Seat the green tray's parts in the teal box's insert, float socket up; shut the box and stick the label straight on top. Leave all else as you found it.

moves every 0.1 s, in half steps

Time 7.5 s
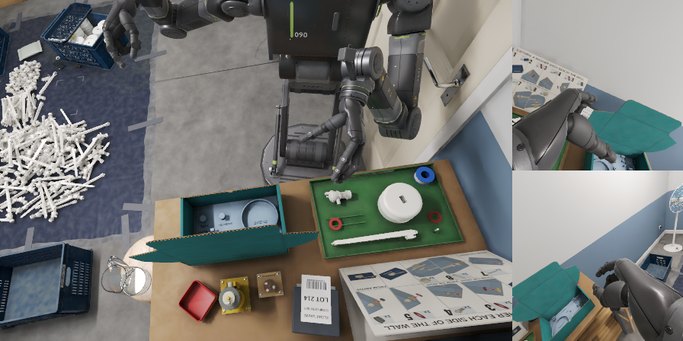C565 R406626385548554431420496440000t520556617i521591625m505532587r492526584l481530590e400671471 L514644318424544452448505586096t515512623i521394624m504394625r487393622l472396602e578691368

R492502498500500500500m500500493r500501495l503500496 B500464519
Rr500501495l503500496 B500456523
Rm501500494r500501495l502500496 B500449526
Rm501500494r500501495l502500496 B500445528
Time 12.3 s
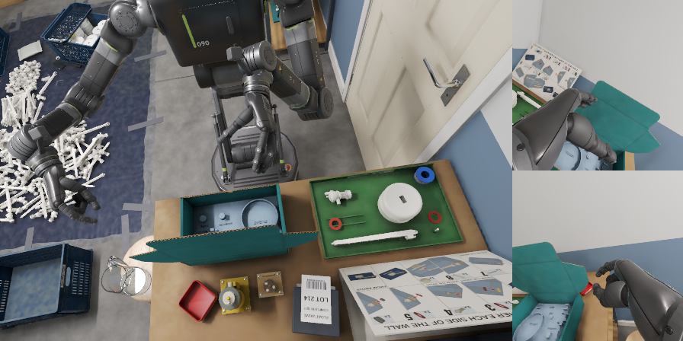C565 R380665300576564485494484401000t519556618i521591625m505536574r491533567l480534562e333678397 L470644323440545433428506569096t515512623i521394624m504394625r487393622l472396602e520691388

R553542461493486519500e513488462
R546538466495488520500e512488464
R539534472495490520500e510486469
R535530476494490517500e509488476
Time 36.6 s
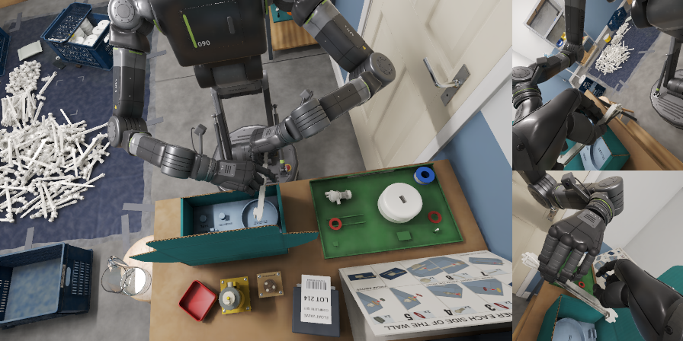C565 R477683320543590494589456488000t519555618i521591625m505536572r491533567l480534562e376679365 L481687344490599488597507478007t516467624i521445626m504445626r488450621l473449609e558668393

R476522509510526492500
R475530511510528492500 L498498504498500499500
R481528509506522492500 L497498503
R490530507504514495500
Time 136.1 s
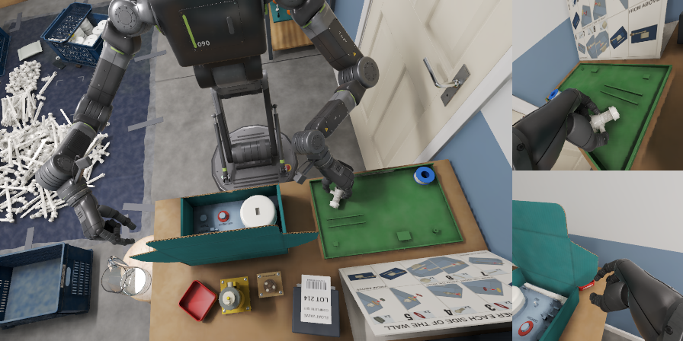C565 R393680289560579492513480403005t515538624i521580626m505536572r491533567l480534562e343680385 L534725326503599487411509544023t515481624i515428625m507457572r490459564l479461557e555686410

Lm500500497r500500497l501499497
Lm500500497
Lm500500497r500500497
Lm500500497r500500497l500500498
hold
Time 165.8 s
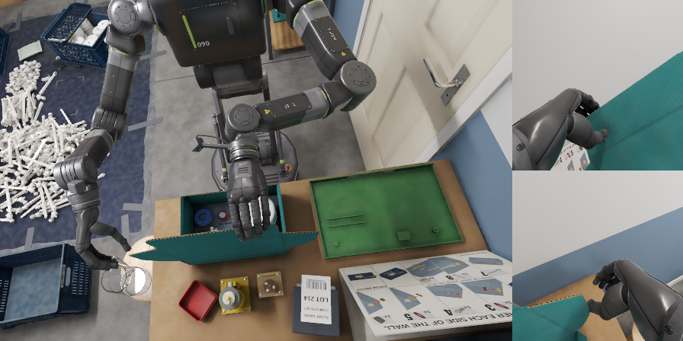C565 R393673272565564459447500415030t515524624i521569626m504570625r487570621l473572609e356684378 L474647280507568427494573568030t515476625i521431625m504431626r487430622l473428609e537650370

hold
L500498504t500495500i500504500m500505500r500504500l500504500
L499498506497498501500t500494500i500505500m500506500r500505500l500505500
L500500509496498500500i500505500m500506500r500505500
L500500509494500499500t500495500i500506500m500506500r500505500l500505500
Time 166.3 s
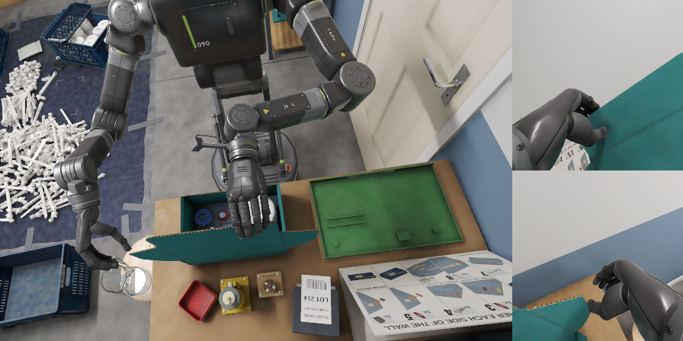C565 R393673272565564459447500415030t515524624i521569626m504570625r487570621l473572609e356684378 L473647281508567426493574567020t515471625i521435626m504436626r487435622l472432610e537651370

L501500512494500499500t500495500i500506500m500506500r500505500l500501500
L501502512494500499500t501500500i500506500m500506500r500505500
L502506514494500499500i500506500m500506500r500505500
L501512516491500500500i500501499m500506499r500505500e506512507
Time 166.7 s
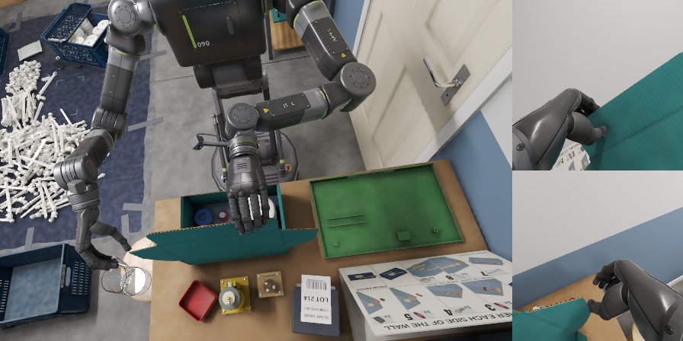C565 R393673272565564459447500415030t515524624i521569626m504570625r487570621l473572609e356684378 L473647283508564423494577563014t515470625i521439626m504443626r487441622l472432610e538652371

L501520518487500499500m500506499r500505500e507518510
L501526518481500498500t501491498i499507498m500502499r500507500l500501500e506524511
L501528522477500498500t502476492i499516495m500504497r500504499l500502499
L502530525473498496500t504465484i499523491m500506495r501506498l501503499
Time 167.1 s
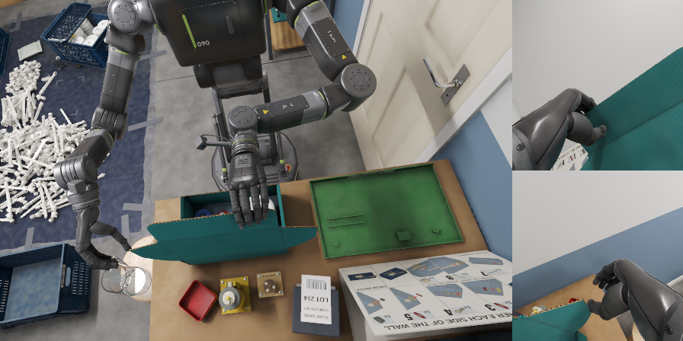C565 R393673272565564459447500415030t515524624i521569626m504570625r487570621l473572609e356684378 L473650286508554416494584553007t515467624i521441626m504448624r487445622l472433609e540656373

L501534527467498496500t504464482i499523490m501508495r501507497
L499536526462500496500t504468484i497517493
L500536524467500496500t503471485i496513494m501510495r501507497l500501500
L502538519475500497500t505474487i500515494m500511494r502509496
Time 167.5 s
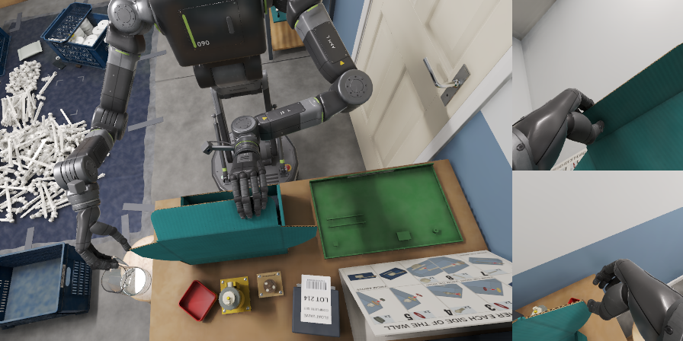C565 R393673272565564459447500415030t515524624i521569626m504570625r487570621l473572609e356684378 L472654291510533406497594533000t515459621i521446624m505446624r487445622l473435609e540665377

L502542514t504475487i499516493m500512493e498522510
L501548507
L503548499t504475487i499518492m500515493l500501500
L503546497502498501500
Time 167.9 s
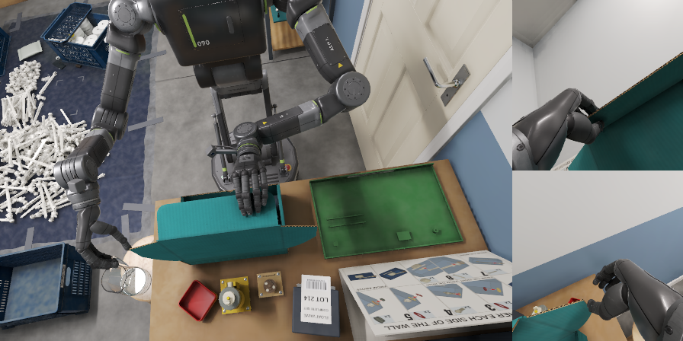C565 R393673272565564459447500415030t515524624i521569626m504570625r487570621l473572609e356684377 L472660294509527404497596527000t515459622i519447624m505447624r488447621l473435609e540668378

L504532495
Lt506471485r500506497l500501500
hold
hold
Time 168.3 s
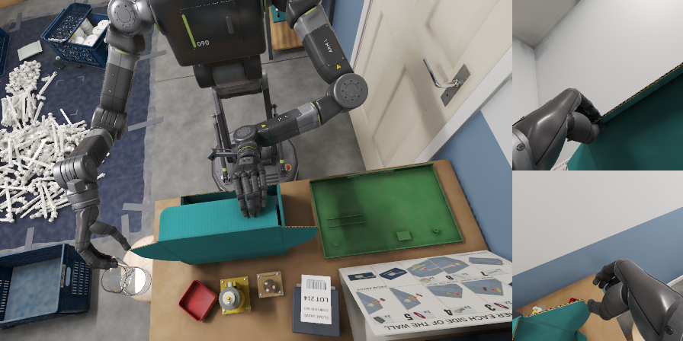C565 R393673272565564459447500415030t515524624i521569626m504570625r487570621l473572609e356684377 L471662294510525404498597525000t513461622i517448624m501447625r487448621l472437609e539670379

hold
R497506540
R495516579
R505526599
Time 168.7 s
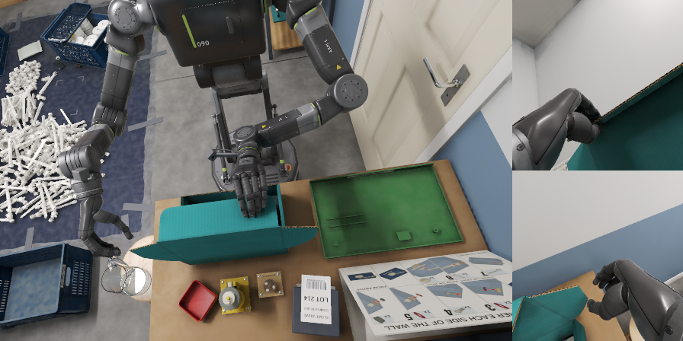C565 R392675282565564459447500415030t515524624i521569626m504570625r487570621l473572609e353687383 L471662294510525404498597525000t513461622i517448624m501446625r487448621l472437609e539670379

R526532593 Li503516493m504516491l500501500
R553540581
R574548574502500501500
R583550569
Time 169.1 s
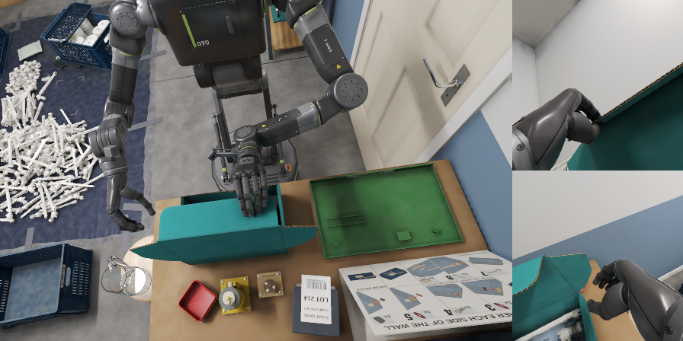C565 R403683298565564459446500416030t515524624i521569626m504570625r487570621l473572609e354696396 L472662294510525404498597525000t514461623i517448624m504447624r487448621l472438609e539670379

R584552567 Lt504471485l501501500
R578552560500500500500e537536550
R572552555e535532549
R558552542
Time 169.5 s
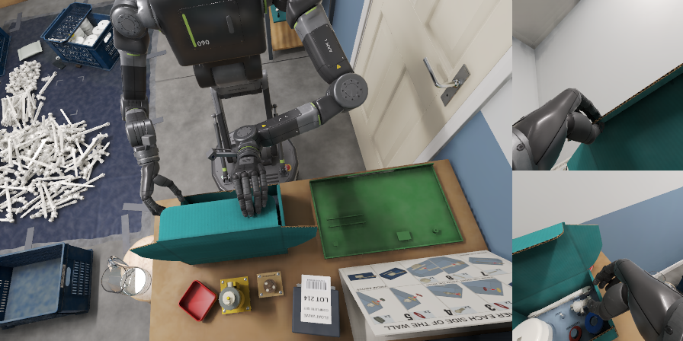C565 R417694311564564458446500416030t515524624i521569626m504570625r487570621l473572609e361704406 L472662294510525404498597525000t514461622i517448624m504447624r487448621l473438609e539670379

R546550530
R528540515
R515530507
R506518501
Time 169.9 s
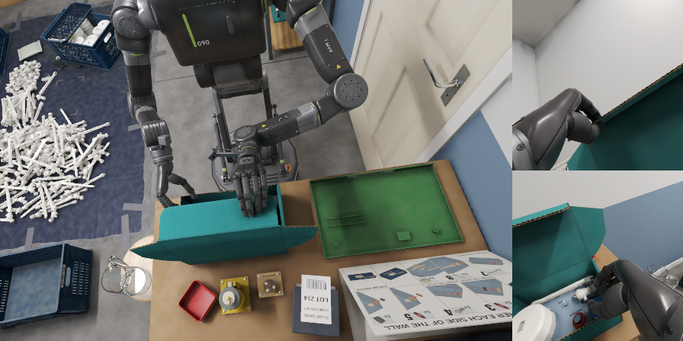C565 R422701314565564459446500416030t515524624i521569626m504570625r488570621l473572609e366707413 L472662294510525404498597525000t514461623i517448624m504447624r487448621l473439609e539670379

hold
hold
L509526495508500502500t503478491i503513495m501512494r501504498
L511536496510500502500t501492498i501504499m500504498r500501499
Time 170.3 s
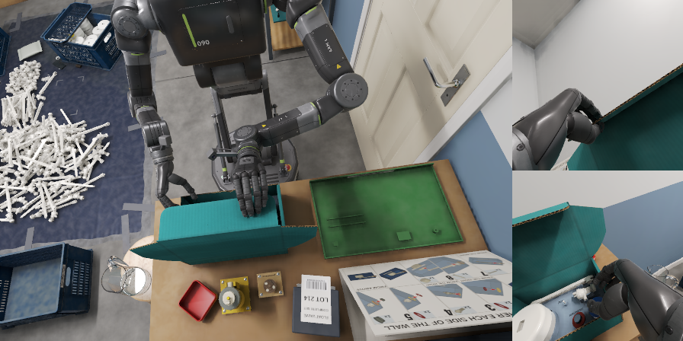C565 R422701314565564458446499416030t515524624i521569626m504570625r488570621l473572609e366707414 L472662294510526404498597526000t515461623i520447624m504446625r487448621l473439609e539670379

L511544496t500501500i499500500m499500500r500499500l500499500
Rr499500501 L510546493i497500499m500500499l500498500
L510544492t499502499i499502498m500502498r500501499l500497500
L513540491t500501499i500503498m501504498r501502498l500497500
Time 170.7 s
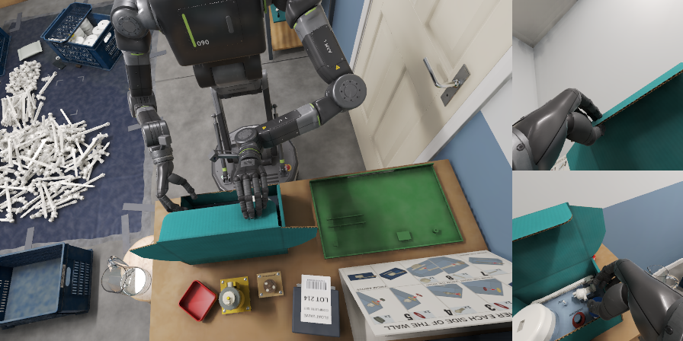C565 R422701314565564458446499416030t515524624i521569626m504570625r488570622l473572609e366707413 L472667295509526404498596526014t514466623i517439626m503436627r486440623l473436609e539672380

L512540492t500503499i500501498m501501497r501499498l500494500
L512540492t500509500i501494498m501496497r500491498l500489500e499504502
L510538492t501516500i502488498m500490497r500483499l500485501
L509532491t501519501i503486499m500491497r501485498l500489500
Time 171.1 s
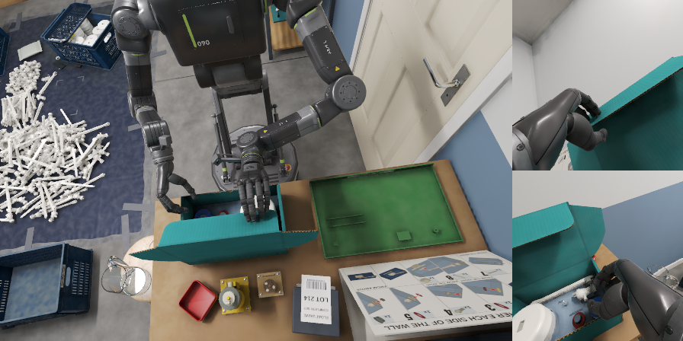C565 R422701314564564458446499416030t515524624i521569626m504570625r488569622l473572609e366707413 L473672294510528404497596528038t515478623i518427624m504424625r487427622l473423609e539673380

Rr499501500 L504526491t501509501i503488499m500493498r501491499l500494500
Rr499502500 L503522493t500501501i504493500r501499500l500499500
L503520493504500502500i504499500m500503499l500501500
L503518493m500506499
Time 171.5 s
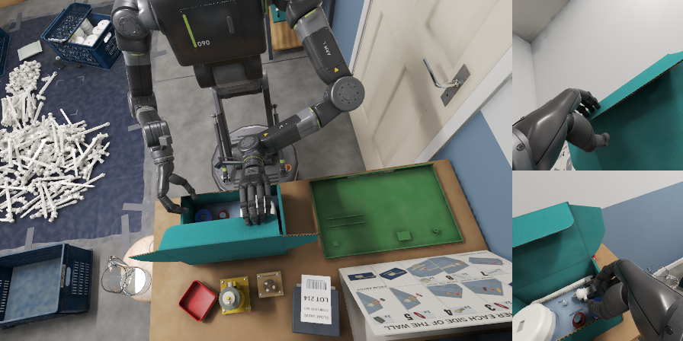C565 R422701314564564458446499416030t515524624i521569626m504570625r487569621l473572609e366707413 L473676293510529405497596529052t515483624i523417624m504416624r488420622l473421609e538674381

L502518492i501503501m500508500r500504500
L501516494i500504501m499509500
Li499505501m499509501r500504500
Rr499502501 L502508496i499505500m500510500
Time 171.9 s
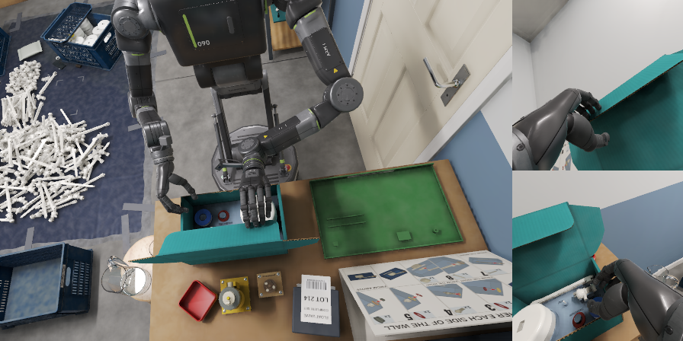C565 R422701314564564458446499416030t515524624i521569626m504570625r487569621l473572609e366707413 L473677292509529405496596529047t515483625i523421625m503419625r488424622l473421609e537675381

Li499504500m500510500r499500500
Li499502500r500498500
Li499501500m500508499
Li499500500m501507498
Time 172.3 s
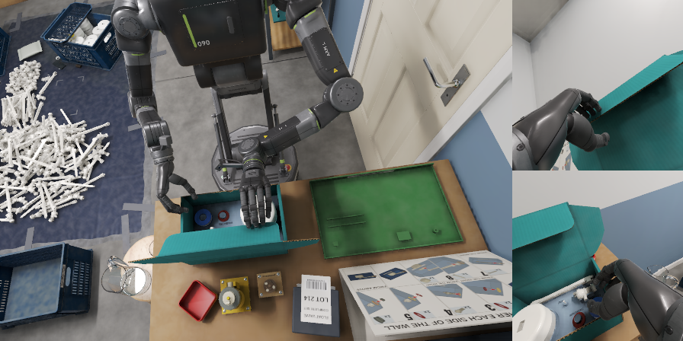C565 R422701314564564458446499416030t515524624i521569626m504570625r487569621l473572609e366707413 L473677292509529405496596529044t515483625i522424625m503424626r488423622l473421609e537675381

Rr500503501 Lm501507498
L501504498t500497500i500503500m501504499r500504500l500503500
L501502503501498498500t500495500i500505500m500501500r500505500l500505500
L500498509499498497500t500495500m500500501r500505500l500505500
L500486513t500495500i500504500r500504500l500504500
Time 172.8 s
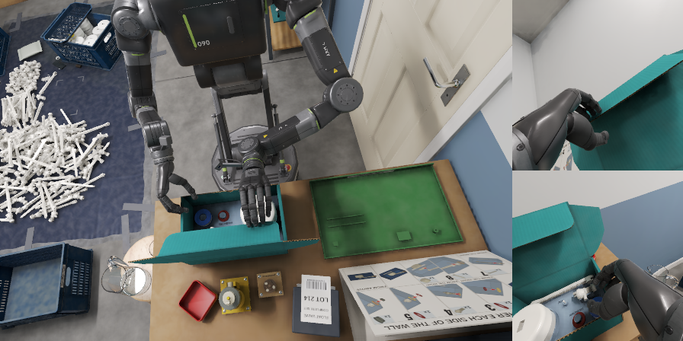C565 R422701314564564459446499416030t515524624i521569626m504570625r488570622l473572609e366707413 L473677293511529405497596528039t515479625i521426625m504424625r488427622l472426609e537675381

Rr499503501 L500472515t500495499i500503500m500502500r500503500l500503500
L500458513t500495499i500503499m500502499
R500498500 L499454511t500494499i499505499m500504499r500503500l500503500e511480494
R495480496 L500454504r500503500l500503500e509478491
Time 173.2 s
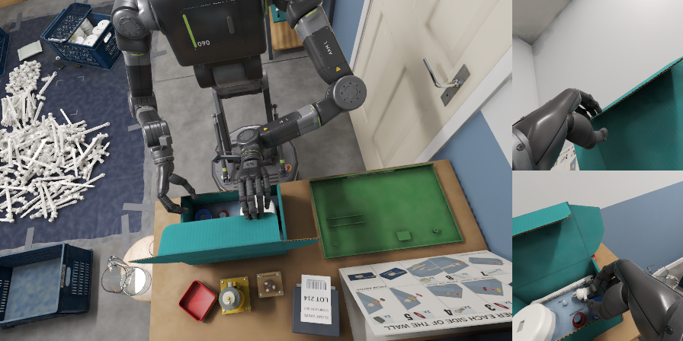C565 R422701314564564459446500416030t515524624i521569626m504570625r488570622l473572609e366707413 L473670296511529405497596528031t515473624i521429625m504426625r488431622l472429609e539673381

R485460489 L505460509501500503500e513482495
R462438476r500500499 L527472537508500512500t500497499i500503500m500502500r500503500l500502500e534494518
R446432464r500498499 L550486560513500524500t500505501i501499501m500502501r500497500l500497500e553500538
R433430450 L565498554519500531500e561500545
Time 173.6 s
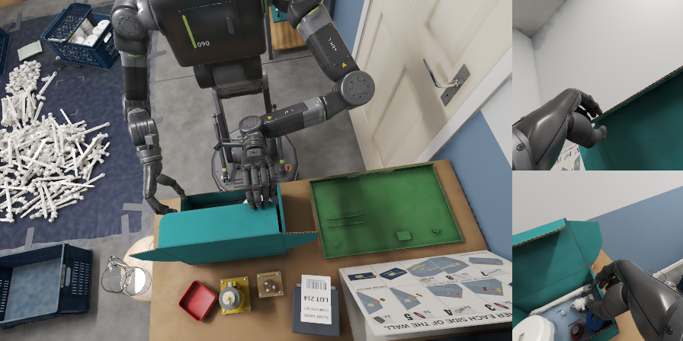C565 R416691309565564459446500416030t515524624i521569626m504570625r487571622l473572609e361704406 L477665302508534406490594533024t515470623i521432625m504429625r488433622l472431609e546671384

R431442440 L569504532520500533500m500501500r500496500e555494543
R428454432 L569508507523500532500r500499500
R429460426 L571512495522500534500m500502499
R430464422502498501500 L573514489522500534500i499501500r500501500
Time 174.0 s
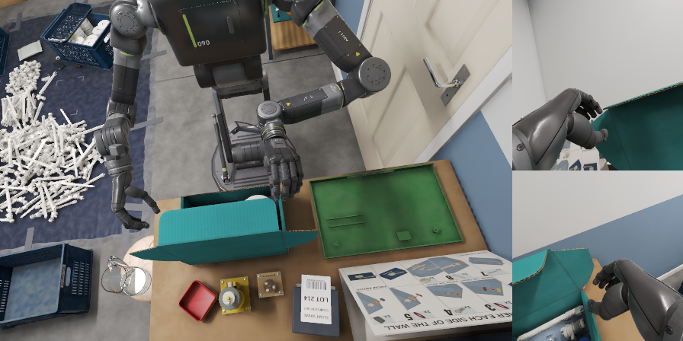C565 R401682296565564459447500415030t515524624i521569626m504570625r487570622l473572609e354695395 L491667305498549413469583547030t515476624i522430626m504430625r488429622l472428609e556669392

R439466422 L573512489522500534500e550478540
R459470422500500500500 L572510491522500534500e547470537
R480474423 L572510491522500534500e544468538
R500478423 L570510490520500533500e538470537
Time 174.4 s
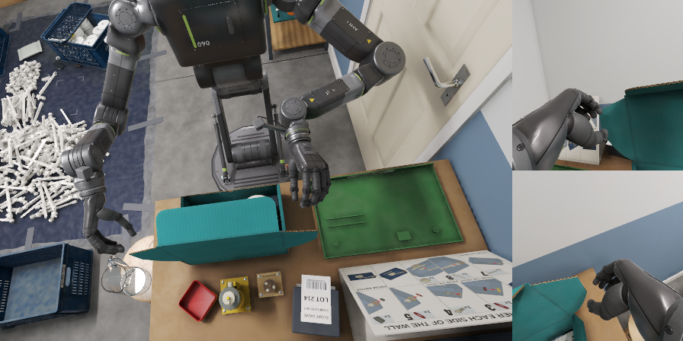C565 R392676279565565461448501415030t515524624i521569626m504570625r487570622l473572609e353687384 L505670303485560421452565558030t515476625i521430626m504431625r488430622l472428609e566664400

R509482427 L566510486522500534500
R511490457 L557510480522500534500
R505496485 L548508471522500534500
R501498503 L540506466523500532500
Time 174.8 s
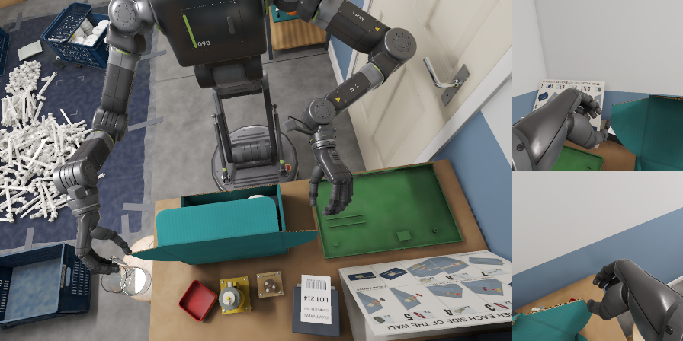C565 R393674269565565460447501415030t515524624i521569626m504570625r487570622l473572609e358683376 L516673299470566431439542567030t515476625i521431626m504431625r488430622l472428609e571659405

L529504461523500532500
L522506453522500534500
L515506448522500534500
L514506445523500532500
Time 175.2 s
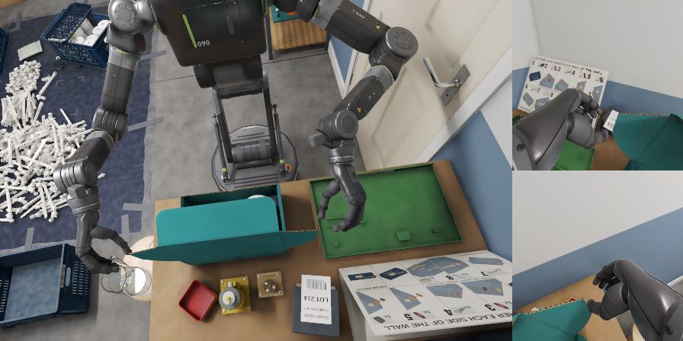C565 R393674270565565460447501415030t515524624i521569626m504570625r487570622l473572609e358683376 L521675289454567441432516572030t515476625i521431626m504431625r488430622l472428609e570656401

L512502450520500529500e484482464
L509500471511500518500e490486478
hold
hold
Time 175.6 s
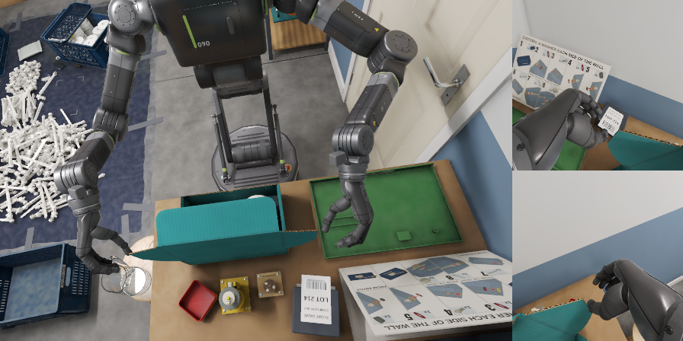C565 R393674269565565460447501415030t515524624i521569626m504570625r487570622l473572609e358683376 L522676283444565448431499573030t515476625i521431626m504431625r488430622l472428609e567654396

L498498504
hold
hold
hold
